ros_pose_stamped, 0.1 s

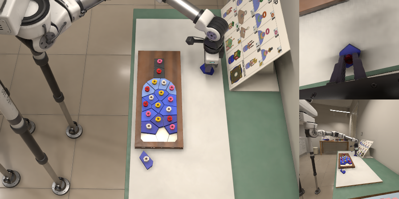R 806 148 34, 0 0 -100, -6 100 0, 16. Base. Camera 680 -727 1246, -6 50 -86, 99 11 0
pose: {position: {x: 0.8058, y: 0.1480, z: 0.0342}, orientation: {x: 0.028, y: -1.000, z: -0.001, w: 0.002}}
gripper: {position: 0.0162}
base: {forward: 0.0000, left: 0.0000, turn_left: 0.000}

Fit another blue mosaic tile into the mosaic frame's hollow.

pose: {position: {x: 0.8058, y: 0.1480, z: 0.0372}, orientation: {x: 0.028, y: -1.000, z: -0.001, w: 0.002}}
gripper: {position: 0.0003}
base: {forward: -0.0002, left: 0.0001, turn_left: 0.000}
